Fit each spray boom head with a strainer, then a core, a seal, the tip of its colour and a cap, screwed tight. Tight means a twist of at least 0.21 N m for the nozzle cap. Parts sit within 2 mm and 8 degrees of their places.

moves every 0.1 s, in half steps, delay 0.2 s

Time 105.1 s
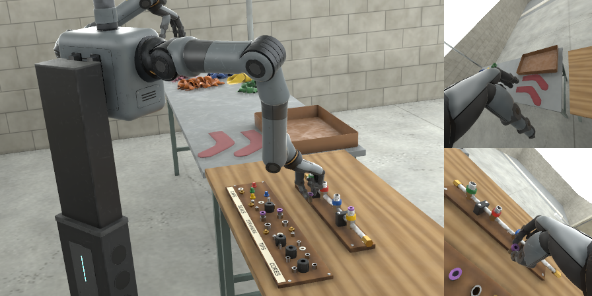C520 R559682653505600502594495532004t516532623i525562624m506544565r487540558e521563594 L445576800500600501439501420096t517513622i529394623m506393625r482393621e353576773

R552488507
R532502505501500497500
R516506502
hold
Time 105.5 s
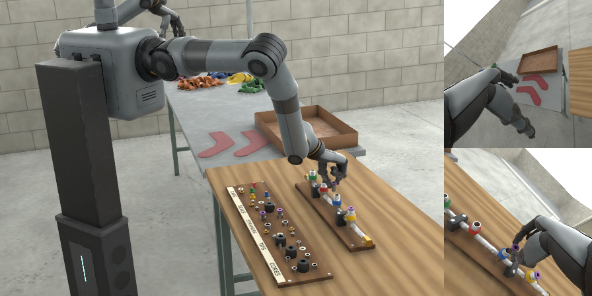C520 R576677656509600503594491532004t516533623i525562624m506545563r487542557e522563595 L445576800500600501439501420096t517513622i529394623m506393625r482393621e353576773

hold
hold
hold
hold
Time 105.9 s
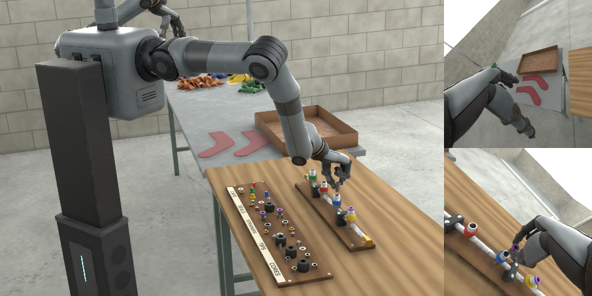C520 R578678656509599504594490532004t516533623i525562624m506545563r487542557e522564596 L445576800500600501439501420096t517513622i529394623m506393625r482393621e353576773

hold
R497506499505500504500
R496514501507500507500
R497516499505500504500
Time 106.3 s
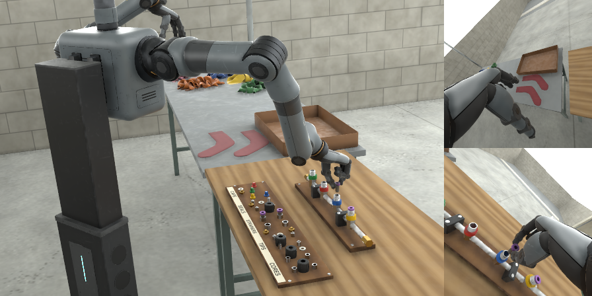C520 R578678656509599504594490532004t516533623i525562624m506545563r487542557e522564596 L445576800500600501439501420096t517513622i529394623m506393625r482393621e353576773

R500514500
R502518499e504512507
R500524500t503507499r500501500
R498524501
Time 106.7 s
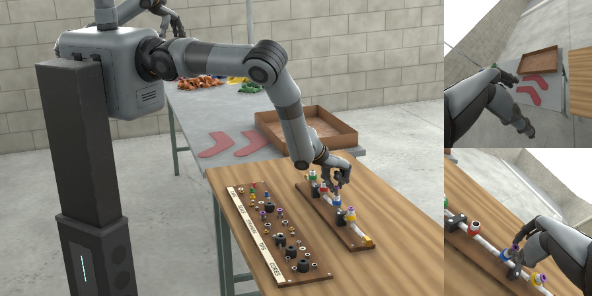C520 R577681656507600507594491532004t516533623i525562624m506545563r487542557e522567596 L445575800500600501439501420096t517513622i529394623m506393625r482393621e353576773

R499522498
R499514498
hold
hold
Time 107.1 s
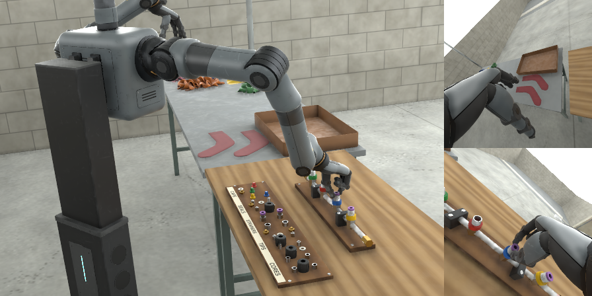C520 R577686656507600507594491532004t517533624i525562624m506545563r486543557e523571597 L445576800500600501439501420096t517513622i529394623m506393625r482393621e353576773

Rt501505499i499494499
Rt501502500i500498500
Rt500499500i500500499
Rt500498500i500501500
